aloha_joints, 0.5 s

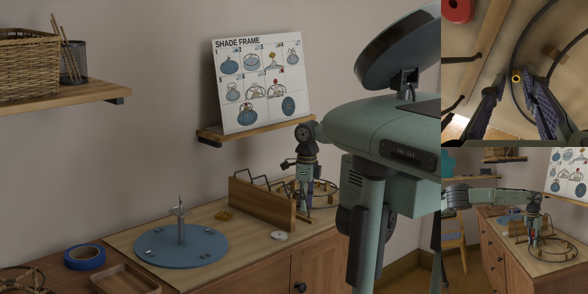R joints 77 109 -96 100 108 -81 165, 683 -227 31, 0 0 -100, 59 -80 0, 28. Torso joints 590. Camera -608 977 761, 79 -53 -29, -56 -83 1
[1.340, 1.907, -1.680, 1.750, 1.890, -1.410, 2.872, 0.23, 0.590]

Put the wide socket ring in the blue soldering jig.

[1.325, 1.920, -1.696, 1.741, 1.903, -1.397, 2.914, 0.23, 0.590]
